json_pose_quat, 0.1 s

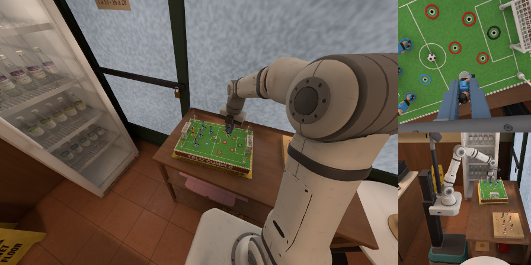R 494 221 198, 0 -1 -100, -18 -98 1, 12. Base. Camera -2 181 679, 64 26 -72, 38 -92 0
{"arm": {"position": [0.494, 0.221, 0.198], "rotation": [0.003, 0.996, -0.093, 0.000], "gripper": 0.012}, "base": [0.000, 0.000, 0.000]}

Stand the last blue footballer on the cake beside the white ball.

{"arm": {"position": [0.481, 0.284, 0.178], "rotation": [-0.001, 1.000, -0.014, -0.002], "gripper": 0.009}}
